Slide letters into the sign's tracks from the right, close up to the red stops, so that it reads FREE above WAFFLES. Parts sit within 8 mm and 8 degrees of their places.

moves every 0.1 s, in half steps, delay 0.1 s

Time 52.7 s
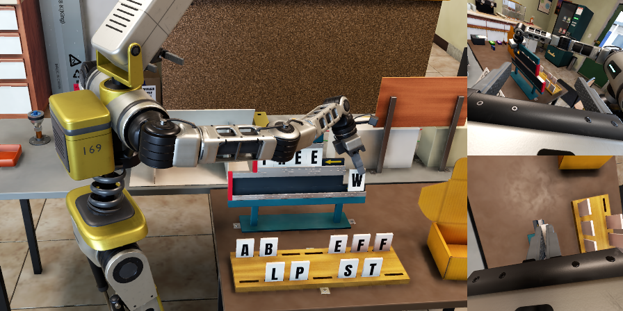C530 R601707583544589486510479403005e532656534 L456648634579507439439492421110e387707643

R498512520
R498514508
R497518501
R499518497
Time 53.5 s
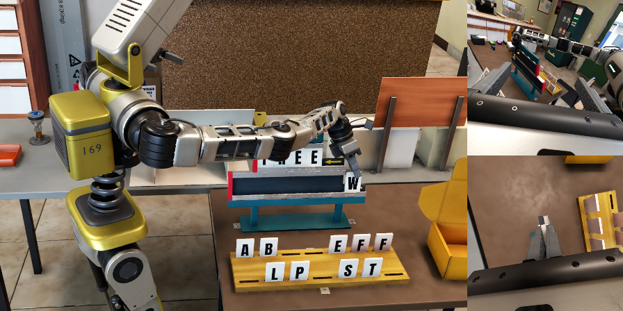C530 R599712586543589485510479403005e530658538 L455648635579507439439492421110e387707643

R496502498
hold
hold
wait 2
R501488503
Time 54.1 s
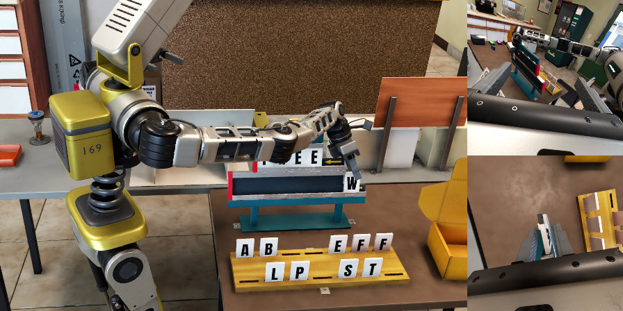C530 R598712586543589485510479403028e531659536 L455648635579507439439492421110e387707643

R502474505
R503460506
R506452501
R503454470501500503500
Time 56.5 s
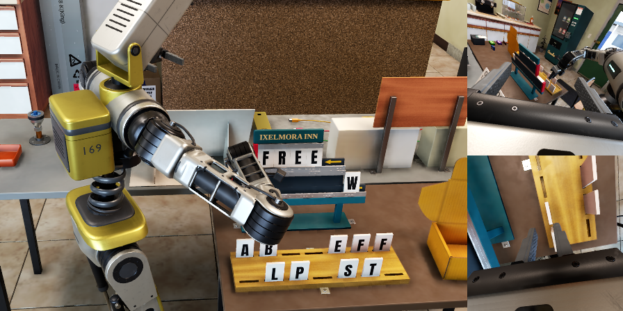C530 R523724538528596502510499401028e521666466 L455648635579507439439492421110e387707643

R482534490502500501500
R491518495
hold
hold
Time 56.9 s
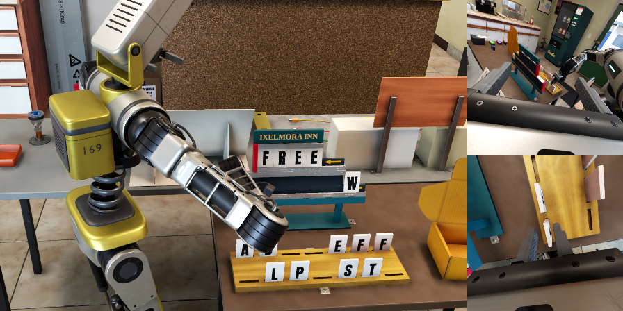C530 R518731536528596503510500400028e519669464 L456648635579507439439492421110e387707643

hold
hold
R502512501
R503526499
R501536498
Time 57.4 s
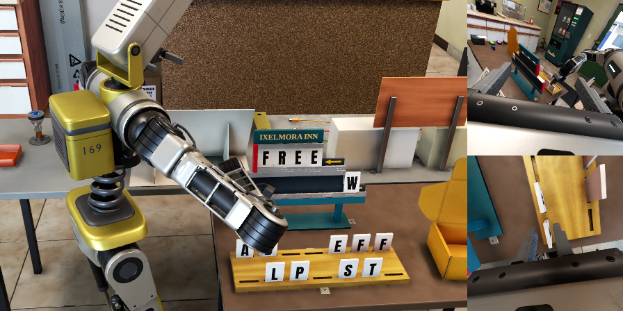C530 R518733536528596503510500400028e519669464 L455648635579507439439492421110e387707643

R501536498
R501526498
R500512500
hold
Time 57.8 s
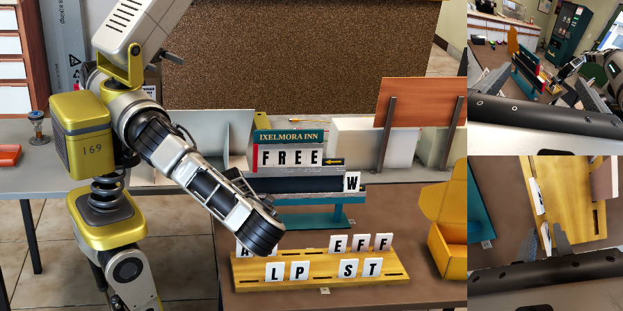C530 R518739535528596503510500400028e518672465 L456648635579507439439492421110e387707643

hold
R500500500501500503471
hold
R500500500500500500500
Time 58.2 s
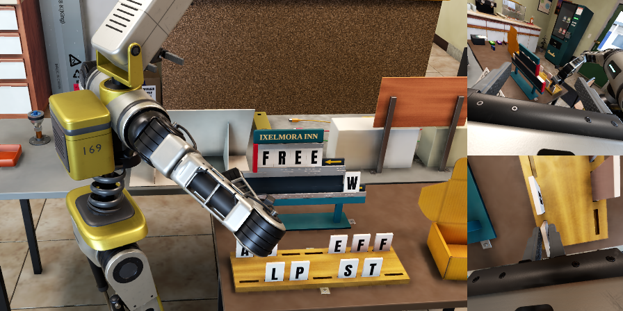C530 R518740535527596503510500400006e518672465 L455648635579507439439492421110e387707643

R500500500
R500498500
R500488500
R500472500e504484500
R501454503e508478502
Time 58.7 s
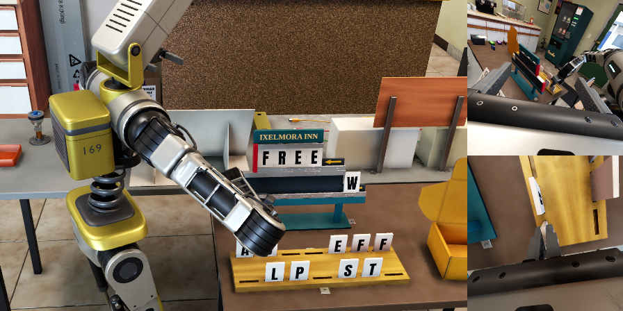C530 R518739535527596503510500401006e518671464 L456648635579507439439492421110e387707643

R501438507497500501500
R501422514491502504500
R506412522487502507500
R531424531493500501500
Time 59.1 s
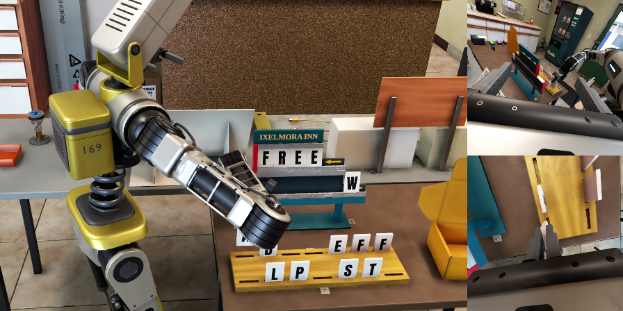C530 R518725537526597500509498400006e521667467 L455648634579507439439492421110e387707643

R561442535499498493500
R582466533498498495500
R592484532495500497500
R597490532495500497500e519492533
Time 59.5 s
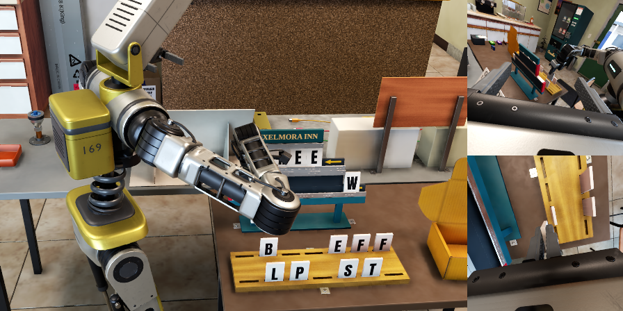C530 R530712544527596497510494401006e527664475 L455648634579507439439492421110e387707643

R595492531496500498500e519488537
R595492531496500498500
R595492531495500497500
R595492531495500497500
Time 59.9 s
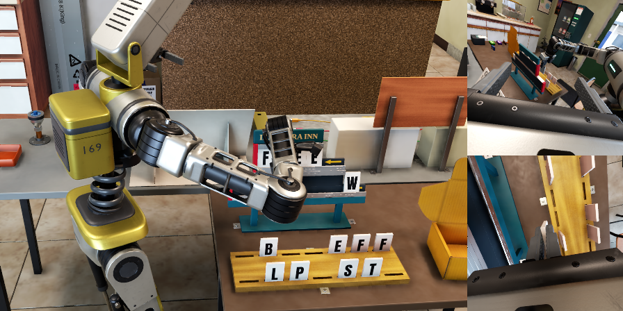C530 R551710551527596493510490401006e531663483 L455648634579507439439492421110e387707643

R596492529495500497500
R597492530495500497500
R597492532495500497500
R597490532495500497500
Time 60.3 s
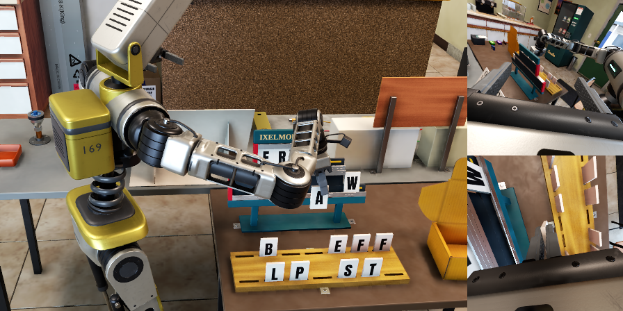C530 R572708557528595489510485402006e535661495 L456648634579507439439492421110e387707643

R595492531495500497500
R589492528495498497500
R582494526495498497500
R562494520496500498500
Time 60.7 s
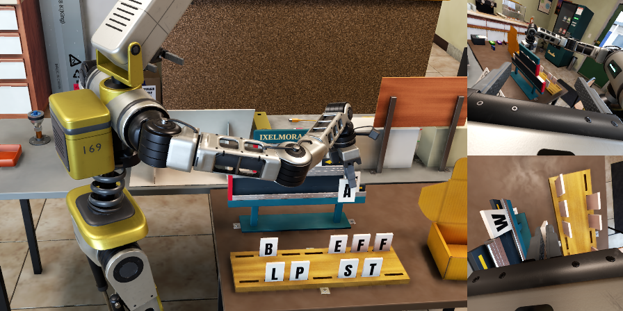C530 R592706564528595485510481402006e536658512 L456648635579507439439492421110e387707643

R541496513
R520500504
R507500499499500497500
hold
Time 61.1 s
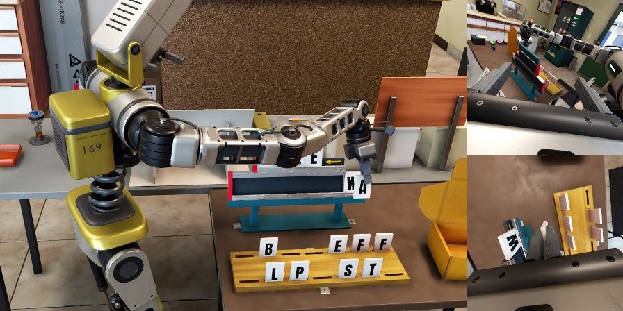C530 R602705567528595483510480403006e535655525 L456648635579507439439492421110e387707643

hold
hold
R499502497 B500500502
R501500494 L497500501 B500500504
R500500491 L495500502500498500500 B500500506
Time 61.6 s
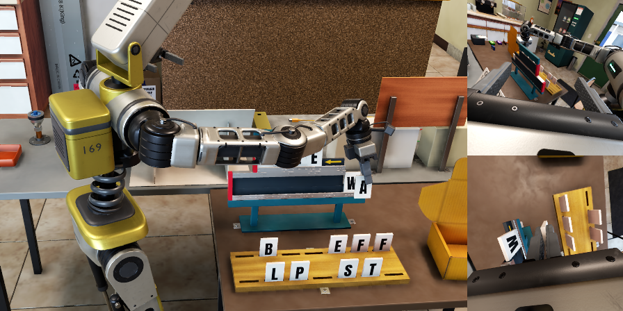C530 R602706567529594483510480403006e535655525 L455648635579507439439492421110e387707643

R499500488500502500500 L495500502 B500500509
R501500485500504500500 L495500502500498500500 B500500512
R502500479500504500500 L494500503500498500500 B500500514
R504500472500504500500 L492500502500498500500 B500500516
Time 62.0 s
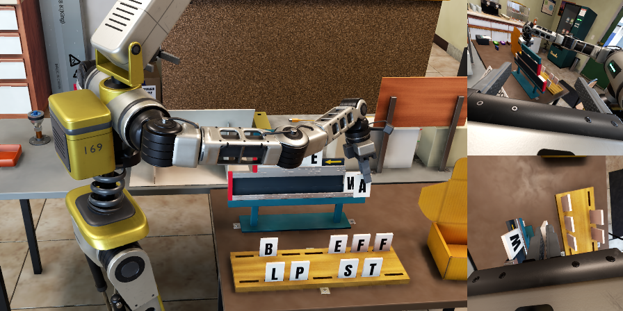C530 R602705569529594484511480403006e536655525 L452648636581507442443492418110e384707641

R503500465500506500500 L493500501500498500500 B500500518
R503500461500506500500 L496500500 B500500519
R503500456499508502500 L497500501500498500500 B500500520
R505500453499508502500 L497500501 B500500522
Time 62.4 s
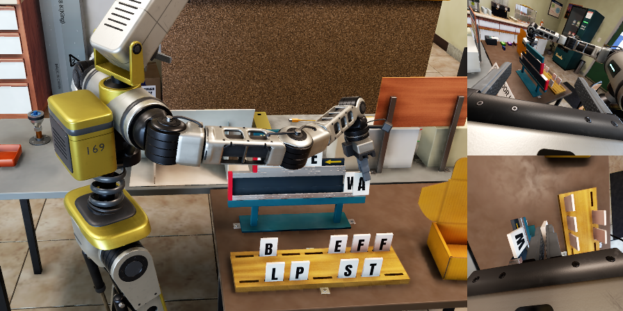C530 R601705571530594484512480403006e539656524 L446648637585507448448492415110e379707638

R505500453500508500500 L496500500 B500500523
R505500448500508500500 L496500500 B500500523
R506500447500508500500 B500500522
R505500444500510500500 B500500522
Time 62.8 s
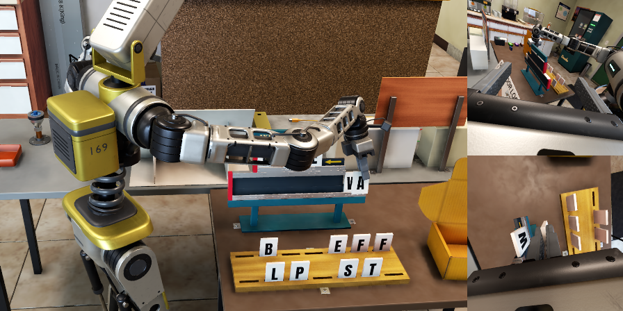C530 R601706573529594484513479403006e542656523 L439648639589507454455492411110e373708634

R505500444500510500500 B500500522
R506500447500508500500 B500500521
R506500447500508500500 L502500501 B500500520
R505500448500508500500 L504500500 B500500518
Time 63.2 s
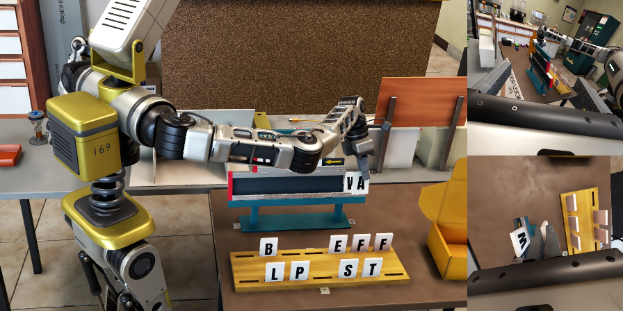C530 R601706572530594484513479403006e545656521 L433648640592507461461492408110e367708631

R505500453500508500500 L504500500 B500500517
R504500454499508502500 L504500500500502500500 B500500515
R504500459499508502500 L504500500 B500500512
R504500463500506500500 L505500498500502500500 B500500510
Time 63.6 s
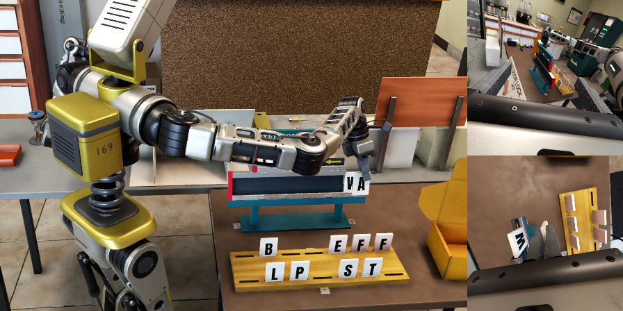C530 R601706571529594484512479403006e547656519 L429648640593507465465492407110e363708628

R504500468500504500500 L507500499 B500500507
R503500474500504500500 L507500499500502500500 B500500505
R503500481 L507500499
R501500485500502500500 L506500501500502500500
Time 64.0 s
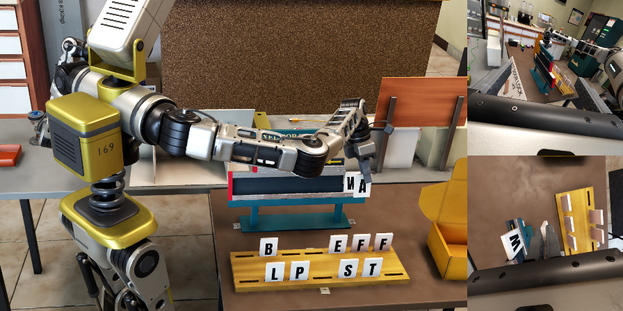C530 R602706568529594483511479403006e547656516 L429648640594507466466492406110e362707627

R499500488500502500500 L504500500
R499500493 L504500500500502500500
L503500499
hold
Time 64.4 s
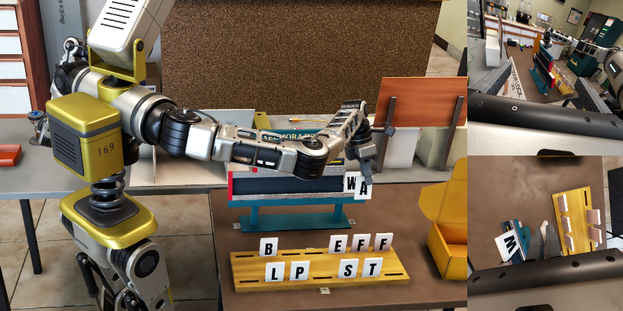C530 R602705566529594483509479403006e547656514 L430648640593507464465492407110e362707628

hold
R507500508
R518502517
R531506531
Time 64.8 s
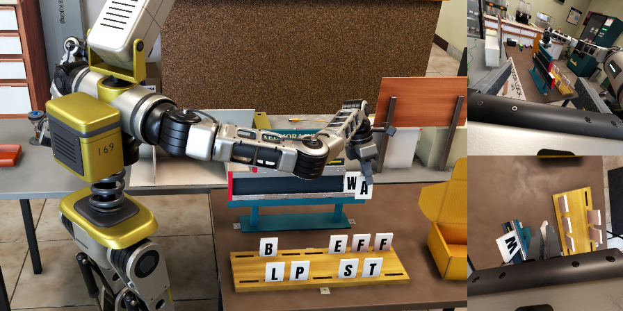C530 R603706567528594483509479403006e547656515 L430648640593507464465492407110e362707628

R541508542
R541510554499498497500
R531512560
R517510552
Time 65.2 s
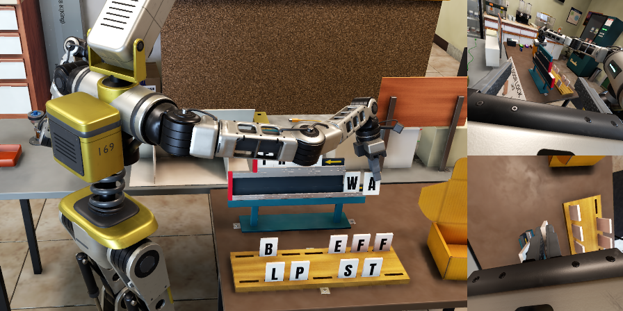C530 R611708576529594482510479403006e547656530 L430648640593507464465492407110e362707628

R505508541
R500508534501500498500
R498510529
R498512517
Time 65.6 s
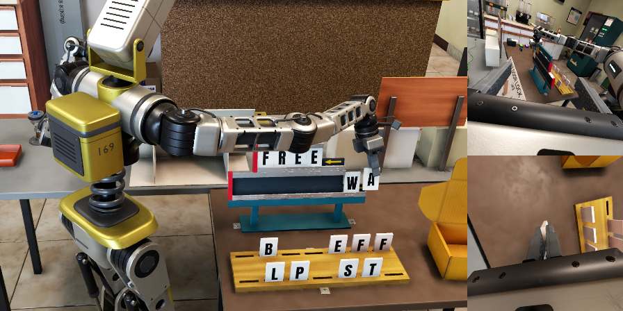C530 R612710585529594483510479403006e544656544 L430648640593507464465492407110e362707628

R499514506
R500518500
R496518498
R488510498
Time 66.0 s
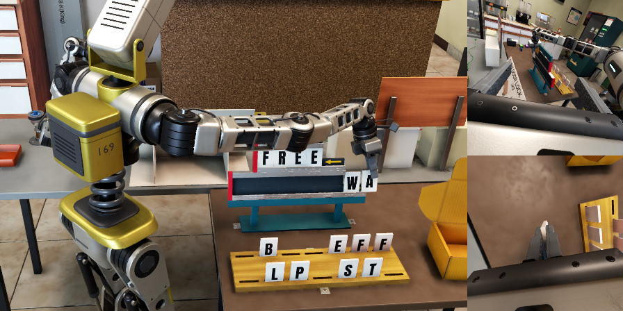C530 R612713587530594483510479403006e543657548 L430648640593507464465492407110e362707628

R477504497
R468500496
R464500494
R462502495
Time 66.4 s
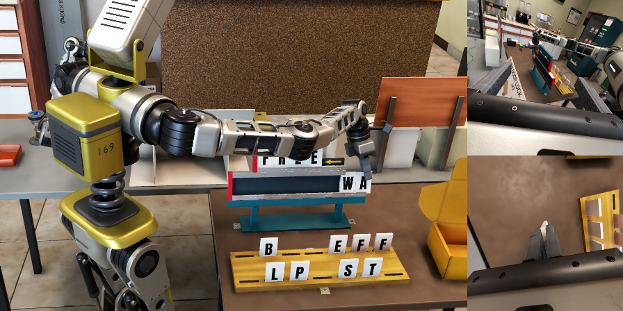C530 R606714586530594483510479403006e544659541 L430648640593507464465492407110e362707628

R462502495
R466502495
R472502496
R480502498
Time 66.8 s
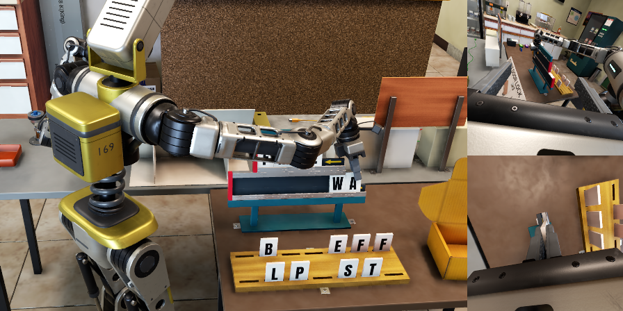C530 R599714585530594483510479403006e546660533 L430648640593507464465492407110e362707628

R489502499500500500522
hold
hold
hold
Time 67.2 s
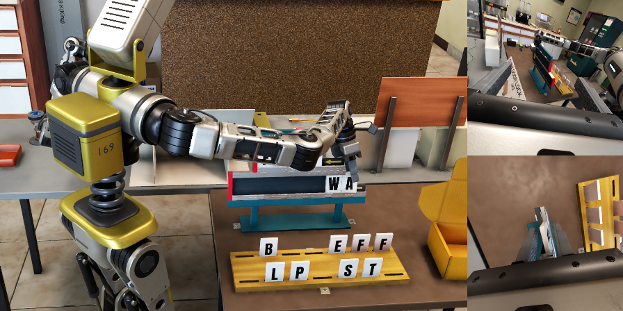C530 R596714585530594483510479403028e546660531 L430648640593507464465492407110e362707628

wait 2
R501488503
R502474505
R503460506
R507452499
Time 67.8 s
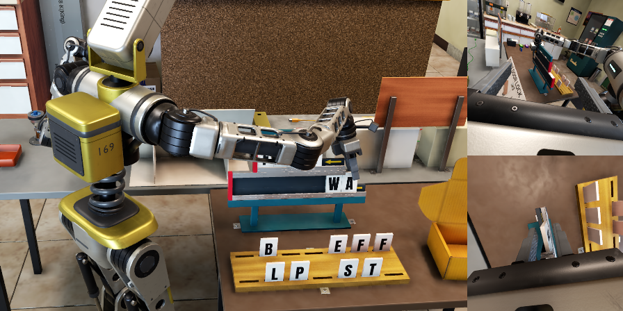C530 R597712585530594483510479403028e546659531 L430648640593507464465492407110e362707628

R508454468504500500500
R508464431508500498500
R507484408511500497500
R503508402511500497500
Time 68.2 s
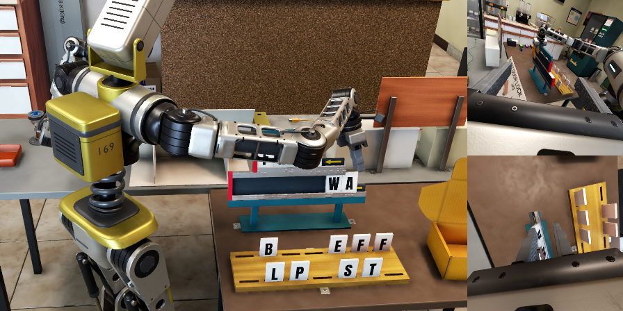C530 R598702576531594487510483402028e547656516 L430648640593507464465492407110e362707628

R505538412511498497500
R503562422512498495500
R505576428512500495500
R507578433513500498500
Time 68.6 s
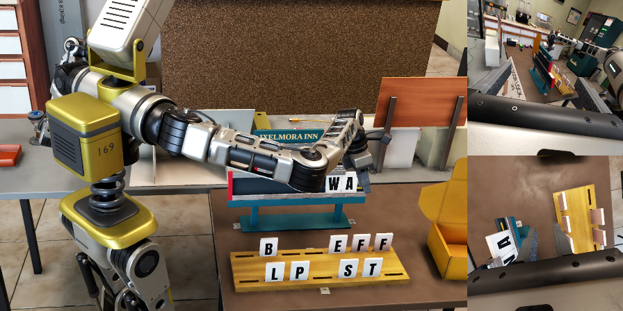C530 R599709559534594494510490401028e544657500 L430648640593507464465492407110e362707628

R505576444511500497500
R501572455509500496500
R501558469
R503538481504500500500
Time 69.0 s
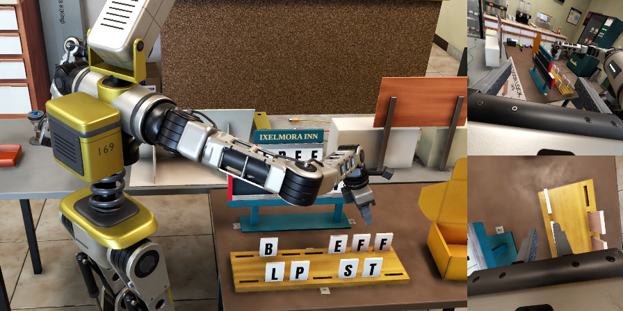C530 R600726546537593502510498401028e539658488 L430648640593507464465492407110e362707628

R501520494
R499506497
hold
hold
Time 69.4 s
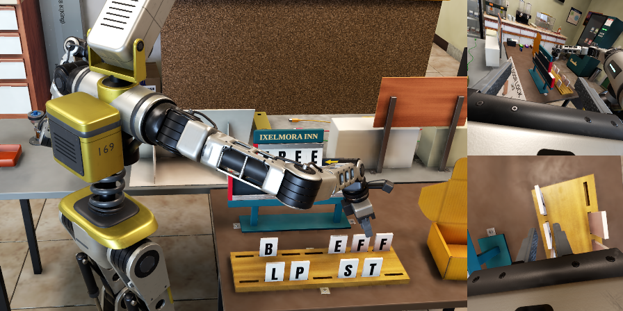C530 R600731544537593504510500400028e538658487 L430648640593507464465492407110e362707628

R500510500
R500520500499498497500
R500530500
R502530501
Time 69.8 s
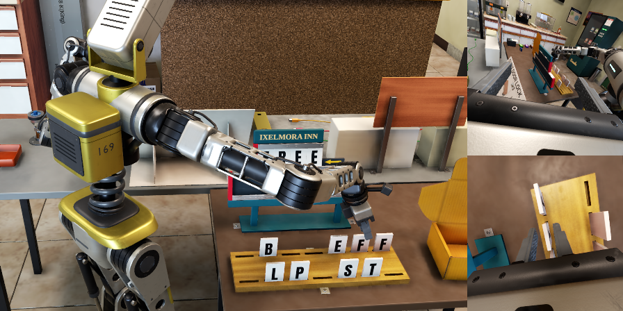C530 R600734544537593504511500401028e538659487 L430648640593507464465492407110e362707628

R502520501
R500510500
hold
hold
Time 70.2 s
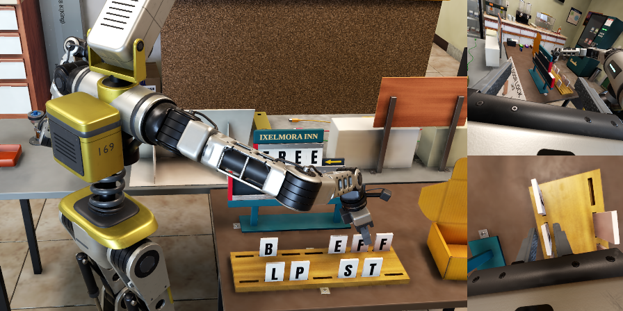C530 R600738544538593504511500401028e539661489 L430648640593507464465492407110e362707628

R500500500500500500472
hold
hold
hold
R500498500
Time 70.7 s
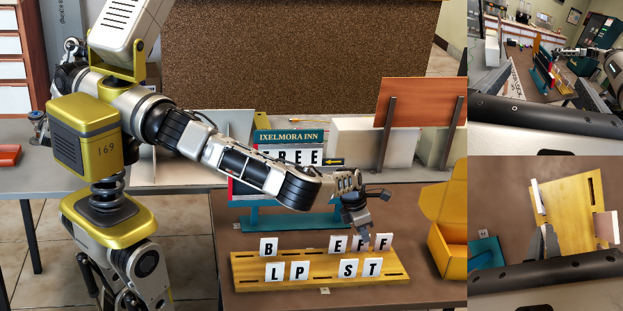C530 R600738544538593504511500401005e539661489 L430648640593507464465492407110e362707628

R500488500
R500472500
R499454502
R499438506497500501500
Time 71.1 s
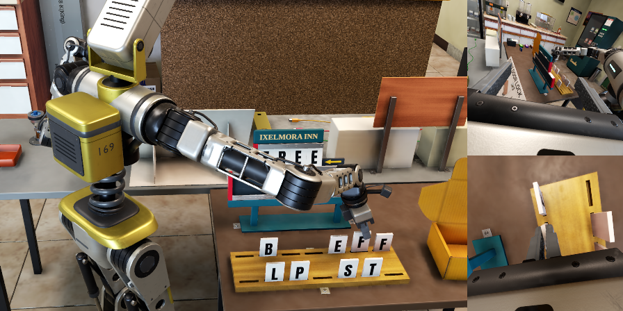C530 R600734544538593504511500401005e539660488 L430648640593507464465492407110e362707628

R499424515494500499500
R500414525489500499500
R508418541489502499500
R518432560489502499500e528498563
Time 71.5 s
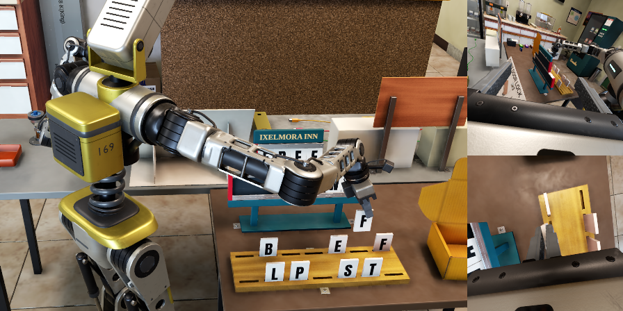C530 R600717548538592499511494401005e539656488 L430648640593507464465492407110e362707628

R526450573488500498500
R530464582488500498500
R530476584489500499500
R527484581489500499500
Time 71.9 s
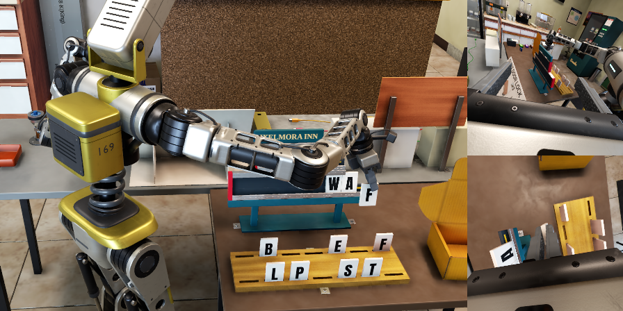C530 R606707564539592491510486402005e545657506 L430648640593507464465492407110e362707628

R518500576492500498500
R512512570492500498500
R507514554
R501510537
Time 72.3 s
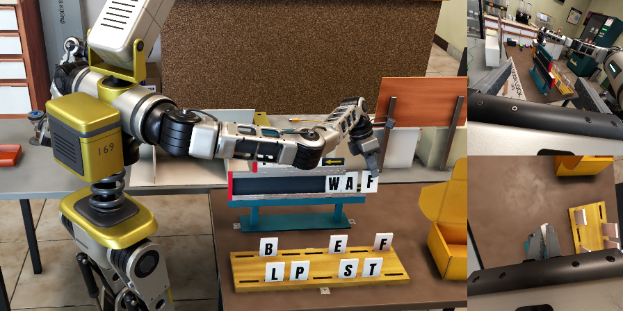C530 R610707581539591484510479403005e547658528 L430648640593507464465492407110e362707628

R500504516
hold
hold
hold
R499506511
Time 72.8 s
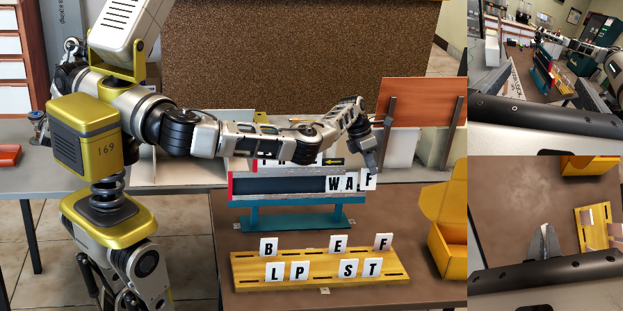C530 R610708584540591485510479403005e546658534 L430648640593507464465492407110e362707628

R498510520
R498514517
R499514506
R499518502
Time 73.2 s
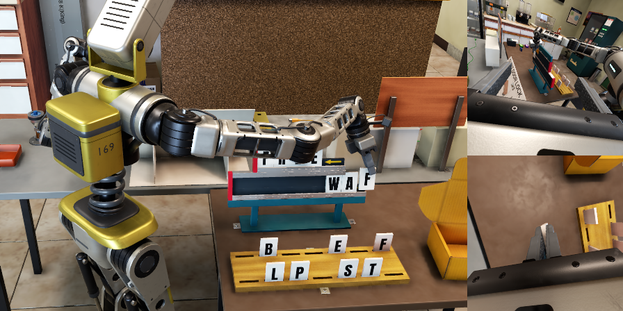C530 R610710587539591484510479403005e545658537 L430648640593507464465492407110e362707628

R496516498
R486510497
R475504496
R466502495
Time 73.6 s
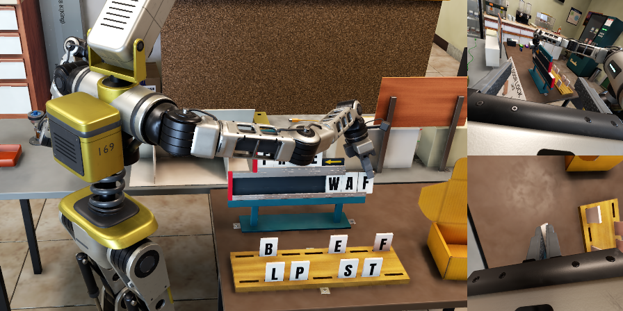C530 R608713587540591485510479403005e545660536 L430648640593507464465492407110e362707628

R464502494
R464502494
R468502496
R479502498
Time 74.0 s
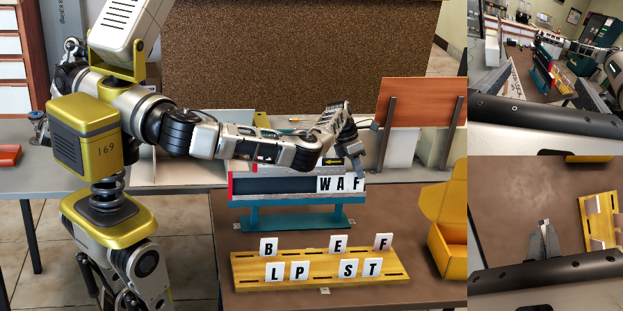C530 R601713586540590485510479403005e546661530 L430648640593507464465492407110e362707628

R489502499499500502523
hold
hold
hold
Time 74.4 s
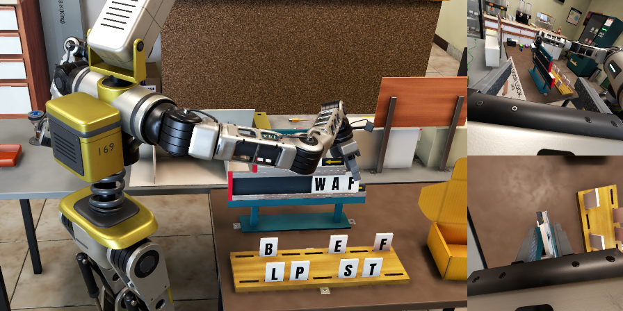C530 R598713585539591484510479403028e546661528 L430648640593507464465492407110e362707628

hold
hold
R501488503
R502476505
R503460506
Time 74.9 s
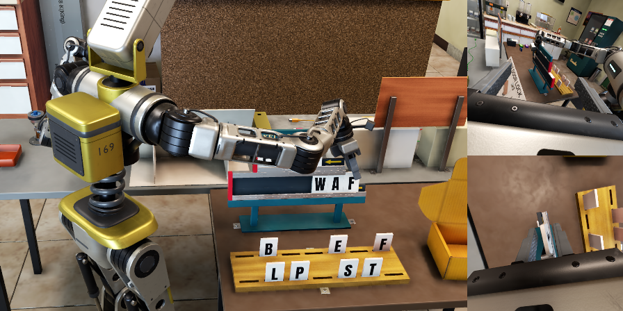C530 R598711586539591484510479403028e546661529 L430648640593507464465492407110e362707628

R507452499503500499500
R508454473504500500500
R510466439506500501500
R512482418507500499500
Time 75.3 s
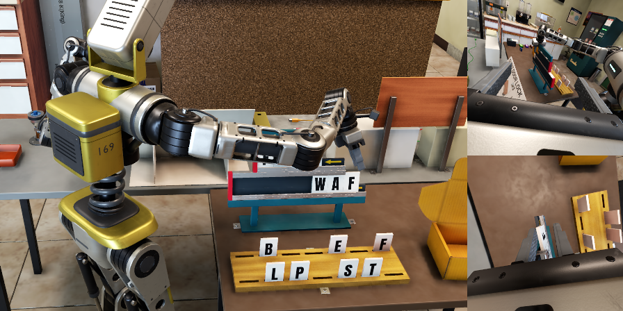C530 R599702582539591486510481402028e547657526 L430648640593507464465492407110e362707628

R515500413509500500500
R524524422511500501500
R533544431509500500500
R537558440509500500500
